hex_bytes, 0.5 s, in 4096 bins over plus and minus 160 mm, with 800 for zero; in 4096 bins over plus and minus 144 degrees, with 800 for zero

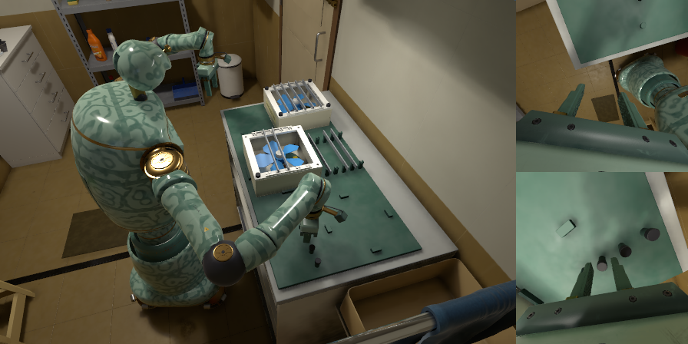R 119 790 475, 0 100 0, -13 0 -99, 32. L -226 665 1124, 0 100 0, -25 0 -97, 60. Base. Camera 1659, -3 73 68, 100 4 0

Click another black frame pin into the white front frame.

7FD7FE8048037FF800FEE800800800800800800736800800800
